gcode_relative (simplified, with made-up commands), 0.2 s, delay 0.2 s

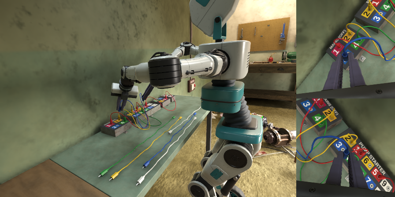R 511 99 172, 53 22 -82, 65 -72 23, 13. L 510 337 172, 57 -23 -79, -64 -73 -24, 13. Base. Camera -111 942 450, 55 -79 -27, -83 -56 -7

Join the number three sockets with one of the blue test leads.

T1 G91 G1 X14.8 Y3.3 Z-9.5 A5.8 B-0.4 C0.0 S0.2
T2 G91 G1 X15.3 Y-2.2 Z-10.0 A-5.9 B0.5 C-0.1 S0.4
